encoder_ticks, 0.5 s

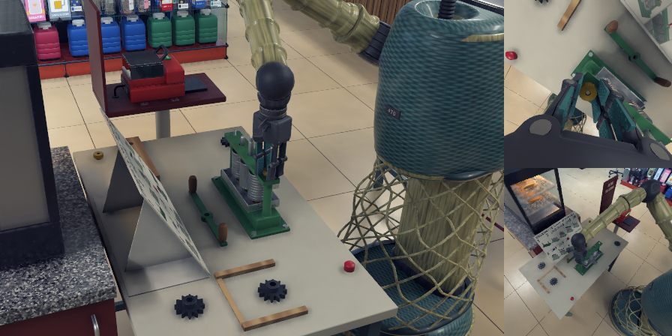R joints 124 14 60 96 123 69 55, 706 95 181, 0 0 -100, 22 -97 0, 27. Torso joints 544. Base. Camera 1485 1159 969, -48 -71 -51, -84 54 4
3461,2202,2732,3144,3448,2838,2670,27,544,0,0,2048

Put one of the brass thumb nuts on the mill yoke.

3551,2133,2603,3144,3580,2744,3328,15,544,0,0,2048
